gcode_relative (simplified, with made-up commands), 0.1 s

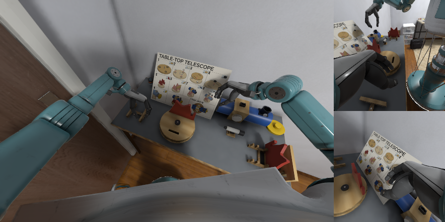R 448 -298 222, 2 41 -91, 100 -3 1, 30, tips 15 24 125, 24 69 126, 6 69 125. L 460 77 142, -58 0 -82, 0 100 0, 30, tips 15 -24 124, 24 -69 125, 6 -69 125. Base. Camera 130 -9 654, 55 -7 -83, -13 -99 0

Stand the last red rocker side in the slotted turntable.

T1 G91 G1 X-15.5 Y-22.7 Z-2.3 A-0.2 B0.2 C5.2 S29.9
T2 G91 G1 X0.0 Y0.0 Z0.0 A0.0 B0.0 C0.0 S30.5
